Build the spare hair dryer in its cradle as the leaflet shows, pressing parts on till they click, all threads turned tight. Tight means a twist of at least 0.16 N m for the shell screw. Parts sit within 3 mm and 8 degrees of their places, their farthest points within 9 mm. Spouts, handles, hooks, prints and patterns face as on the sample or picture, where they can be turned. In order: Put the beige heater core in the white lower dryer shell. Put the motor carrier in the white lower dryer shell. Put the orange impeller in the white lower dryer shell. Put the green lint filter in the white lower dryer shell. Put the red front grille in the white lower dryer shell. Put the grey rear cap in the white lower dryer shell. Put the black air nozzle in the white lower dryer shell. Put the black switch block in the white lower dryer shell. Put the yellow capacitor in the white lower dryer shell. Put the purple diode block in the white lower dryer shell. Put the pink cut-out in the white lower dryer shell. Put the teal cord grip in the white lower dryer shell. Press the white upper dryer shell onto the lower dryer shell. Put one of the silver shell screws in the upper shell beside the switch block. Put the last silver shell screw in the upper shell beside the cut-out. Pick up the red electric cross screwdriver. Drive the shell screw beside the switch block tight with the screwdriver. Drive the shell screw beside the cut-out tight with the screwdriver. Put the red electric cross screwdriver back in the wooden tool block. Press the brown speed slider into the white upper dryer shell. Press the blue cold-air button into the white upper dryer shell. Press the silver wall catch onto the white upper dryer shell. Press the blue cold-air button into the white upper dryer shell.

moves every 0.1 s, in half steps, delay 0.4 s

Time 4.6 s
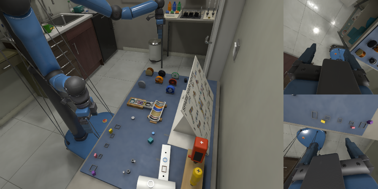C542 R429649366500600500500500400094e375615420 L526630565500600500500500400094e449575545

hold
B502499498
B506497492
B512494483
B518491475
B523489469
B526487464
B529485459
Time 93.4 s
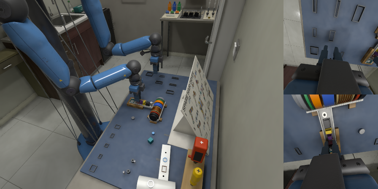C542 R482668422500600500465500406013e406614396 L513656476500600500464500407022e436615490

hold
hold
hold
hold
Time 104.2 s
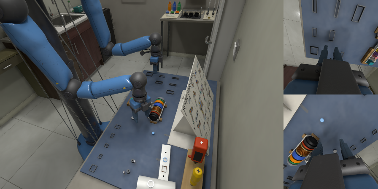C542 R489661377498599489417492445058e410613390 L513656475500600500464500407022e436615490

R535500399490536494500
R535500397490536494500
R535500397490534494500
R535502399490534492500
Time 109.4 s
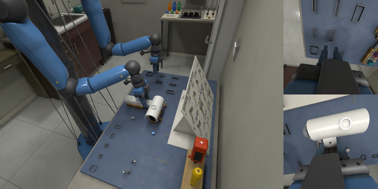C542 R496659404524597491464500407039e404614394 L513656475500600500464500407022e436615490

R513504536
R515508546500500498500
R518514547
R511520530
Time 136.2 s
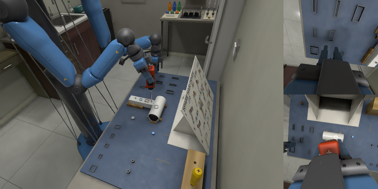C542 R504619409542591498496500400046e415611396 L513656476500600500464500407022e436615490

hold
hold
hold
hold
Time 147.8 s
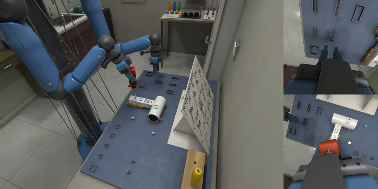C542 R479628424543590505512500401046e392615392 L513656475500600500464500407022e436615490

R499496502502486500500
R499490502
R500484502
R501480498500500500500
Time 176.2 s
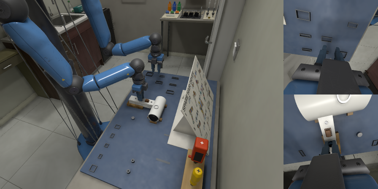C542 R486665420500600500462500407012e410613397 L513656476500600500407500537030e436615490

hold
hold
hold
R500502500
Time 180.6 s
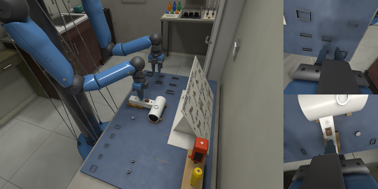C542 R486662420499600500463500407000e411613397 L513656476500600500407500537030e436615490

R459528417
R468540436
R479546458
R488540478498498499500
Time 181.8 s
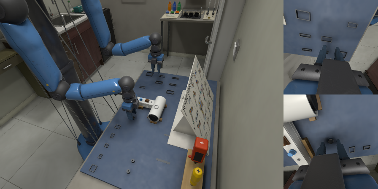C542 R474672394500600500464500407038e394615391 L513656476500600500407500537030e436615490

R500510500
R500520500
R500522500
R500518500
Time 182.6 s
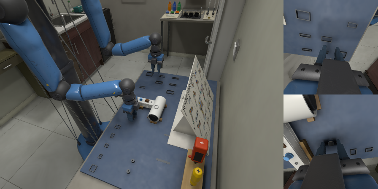C542 R474676394500600500464500407038e394615391 L513656476500600500407500537030e436615490

hold
hold
hold
hold
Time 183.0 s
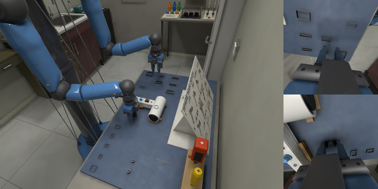C542 R474677394500600500464500407038e394615391 L513656476500600500407500537030e436615490

hold
R500496500
R504476499
R513456501
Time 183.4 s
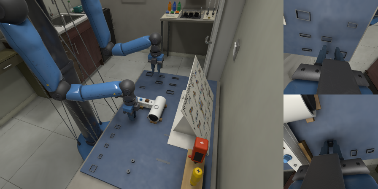C542 R474677394500600500464500407018e394615391 L513656476500600500407500537030e436615490

R541440507
R571434512
R594440516
R605450518
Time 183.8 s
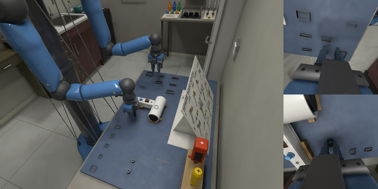C542 R475674394500600500464500407018e394615391 L513656476500600500407500537030e436615490

R598464515500502500500
R583478513
R556498509
R528512506
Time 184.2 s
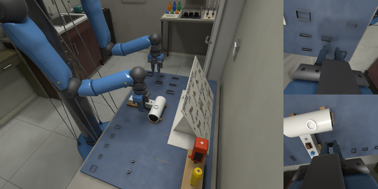C542 R491660397500600500464500407018e409613392 L513656476500600500407500537030e436615490

R509512502
R502504500
hold
hold
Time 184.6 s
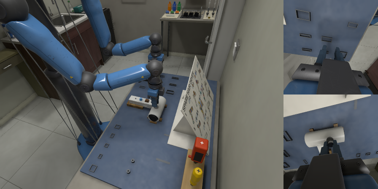C542 R507657399499600500463500407018e428607393 L513656476500600500407500537030e436615490

hold
hold
hold
R498502500
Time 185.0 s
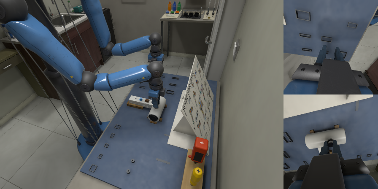C542 R508658399500600500463500407018e429606394 L513656476500600500407500537030e436615490

R498506500500500498500
R500508500
R500506500
R500506500
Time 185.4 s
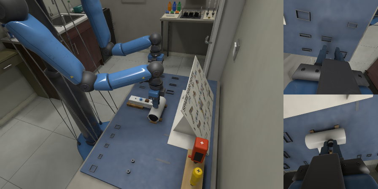C542 R508659399500600500463500407018e429606394 L513656476500600500407500537030e436615490

R500508500
hold
hold
R500506500
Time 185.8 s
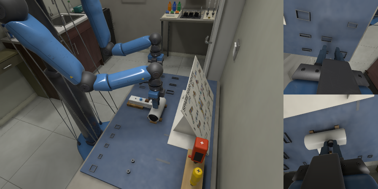C542 R508660399501600500463500407018e428607394 L513656476500600500407500537030e436615490

hold
hold
R498512500
R496518501
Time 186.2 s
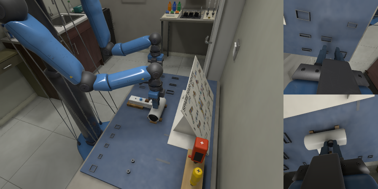C542 R508660399501600500463500407018e428607394 L513656476500600500407500537030e436615490

R496524501
R496528501
R496528501
hold
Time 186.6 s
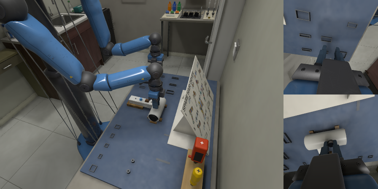C542 R508660399501600500463500407018e428607394 L513656476500600500407500537030e436615490

hold
hold
R498512500
R500504500
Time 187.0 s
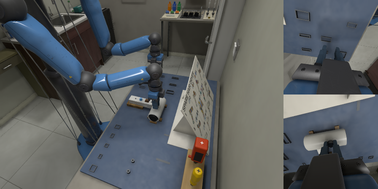C542 R508661399502600499463500407018e428607394 L512656476500600500407501537030e436615490

R500498500
R500492500
hold
hold
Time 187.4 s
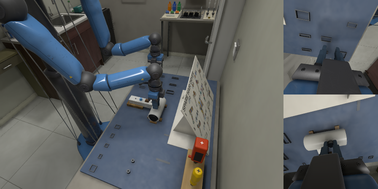C542 R508661399501600499463500407018e428607394 L513656476500600500407500537030e436615490

hold
hold
hold
R500502500
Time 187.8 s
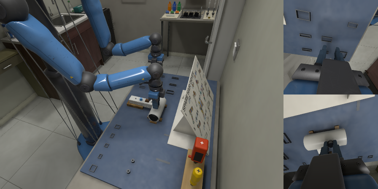C542 R508661399501600500463500407018e428607394 L513656476500600500407500537030e436615490

R500504500500500500512
R500502500
hold
hold
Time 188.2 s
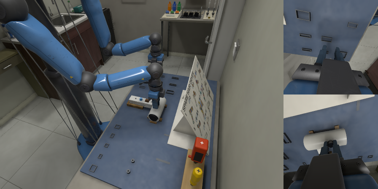C542 R508661399501600500463500407018e428607394 L513656476500600500407500537030e436615490

hold
hold
R498498500
R496484499
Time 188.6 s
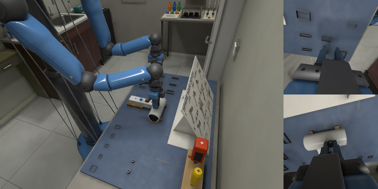C542 R508661399501600500463500407022e428607394 L513656475500600500407500537030e436615490

R490468492
R462466472
R435474452500500502510
R419482439
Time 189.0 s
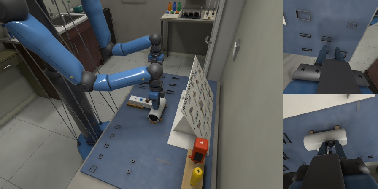C542 R508661399501600500463500407030e428607394 L513656476500600500407500537030e436615490

R416488436
R415492436
R417494438
R429502447
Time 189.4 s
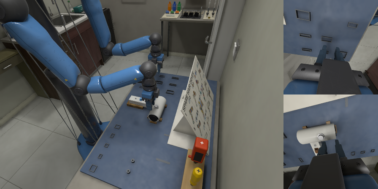C542 R498654392500600500463500407030e421610392 L513656476500600500407500537030e436615490

R444512458
R465520474
R482522486
R493514496
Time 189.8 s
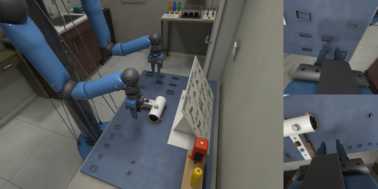C542 R480652378501600500463500407040e405614389 L513656475500600500407500537030e436615490

hold
hold
hold
hold
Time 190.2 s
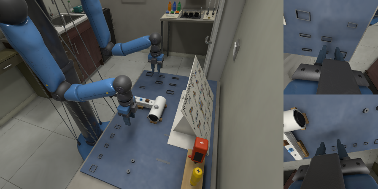C542 R474656373500600500463500407040e397615389 L513656476500600500407500537030e436615490

R504500517500500500488
R511498538
R519498568
R524498589
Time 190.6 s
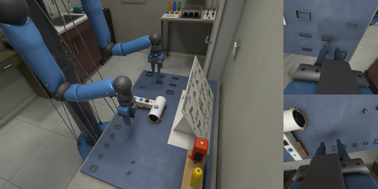C542 R474656373500600500463500407040e397615389 L513656476500600500407500537030e436615490

R527498601
R528500604
R529500602
R528502598
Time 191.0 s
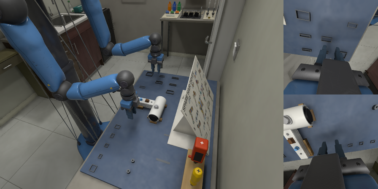C542 R477656384500600499463499407028e398615390 L513656475500600500407500537030e436615490

R523508587
R519516569
R512522542
R505522521
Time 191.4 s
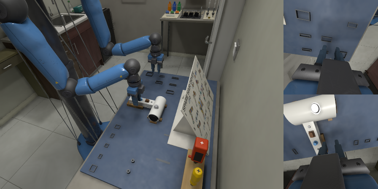C542 R483656407500600499463499407028e404614393 L513656476500600500407500537030e436615490

R502514508
R500504500502500500500
hold
hold
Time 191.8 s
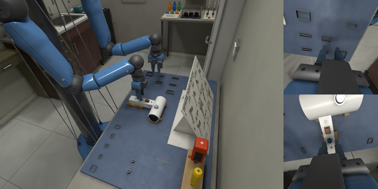C542 R486660420500600499463499407028e410613397 L513656476500600500407500537030e436615490

hold
R500508500
R500516500
R500516498
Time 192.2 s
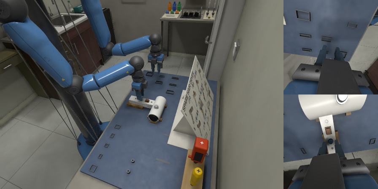C542 R486661420500600500463500407028e410613397 L513656475500600500407500537030e436615490

R501514498
hold
R500502500500500500478
hold
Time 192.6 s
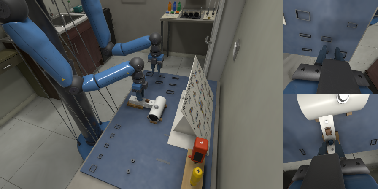C542 R486664420500600500463500407028e410613397 L513656476500600500407500537030e436615490

hold
R500500500
hold
hold
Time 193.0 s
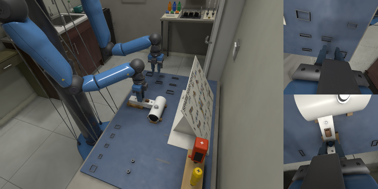C542 R486665420500600500463500407028e410613397 L513656476500600500407500537030e436615490

hold
R500498500
R500494500
hold
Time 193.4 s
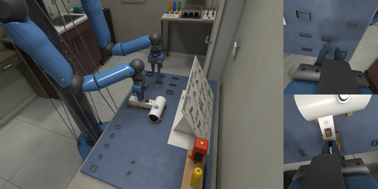C542 R486665420500600500463500407012e410613397 L513656476500600500407500537030e436615490

hold
hold
hold
hold
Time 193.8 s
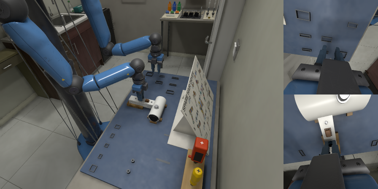C542 R486665420500600500463500407012e410613397 L513656476500600500407500537030e436615490

R500502500
R500504500500500500512
R500502500
hold
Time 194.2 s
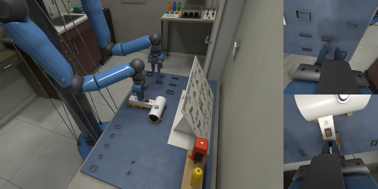C542 R486665420500600500463500407012e410613397 L513656476500600500407500537030e436615490

hold
hold
hold
R498498500
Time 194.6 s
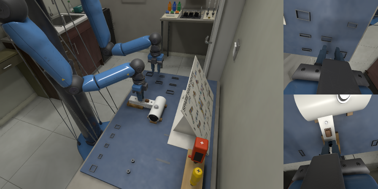C542 R486665420499600500463500407012e410613397 L513656476500600500407500537030e436615490

R497482495
R495466481
R485464446
R475468414500500500516
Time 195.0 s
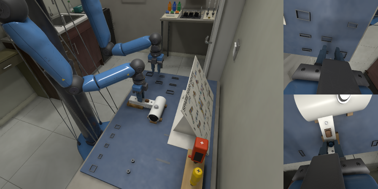C542 R486665420499600500463500407024e410613397 L513656476500600500407500537030e436615490

R471474398
R470478394
R470480394
R471482396
